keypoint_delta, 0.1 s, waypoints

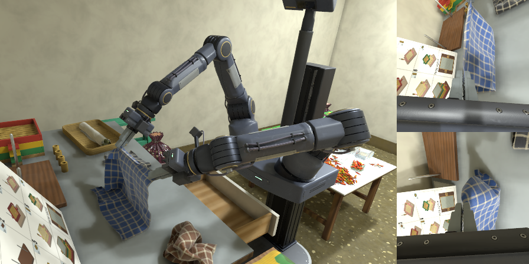R -235 428 853, -54 74 -40, 58 67 46, 2. L -92 420 662, -81 52 28, 59 68 44, 2. Base. Camera 1390, 3 39 92, 100 -7 0

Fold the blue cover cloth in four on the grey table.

R513510505502503501496497497 L512510504497498499503504503 B499500500
